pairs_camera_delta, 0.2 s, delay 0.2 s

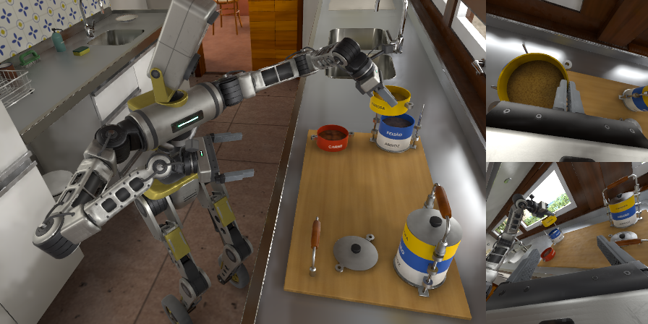R 0 -20 907, 96 -13 23, 24 78 -57, 110. L 444 -180 1061, 73 63 26, -23 59 -77, 4. Base. Camera 791, -7 -80 -60

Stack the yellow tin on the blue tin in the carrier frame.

R: position x=+0 y=+0 z=+0 | L: position x=+51 y=-27 z=+25 rotation rx=-1.2 ry=-13.7 rz=-10.3 grip=-4 | base forward=+0 left=+0 turn_left=+0.0
